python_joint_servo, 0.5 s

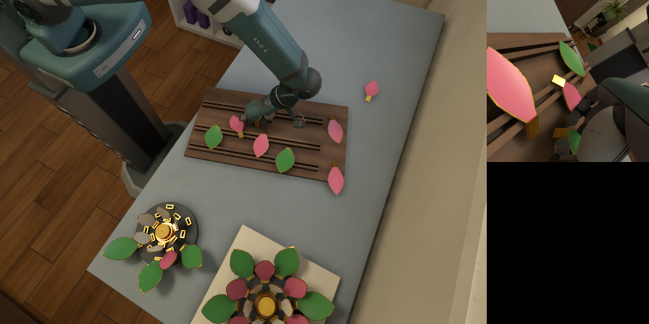R joints -16 70 69 80 165, 516 122 21, -10 13 -99, -89 -46 3, 11, tips 17 28 107, 18 66 108, 6 44 74. Torso joints 686. Base. Camera 701 -266 710, -21 32 -92, 89 46 -4
arm.servo_j([-0.274, 1.224, 1.205, 1.404, 2.885])
arm.gripper.move(0.011)
arm.move_thumb(0.017, 0.028, 0.107)
arm.move_index(0.018, 0.066, 0.108)
arm.move_middle(0.006, 0.044, 0.074)
torso.move(0.686)
base.move(0.000, 0.000, 0.000)

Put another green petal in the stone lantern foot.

arm.servo_j([-0.205, 1.046, 1.524, 1.365, 2.728])
arm.gripper.move(0.012)
arm.move_middle(0.007, 0.044, 0.074)
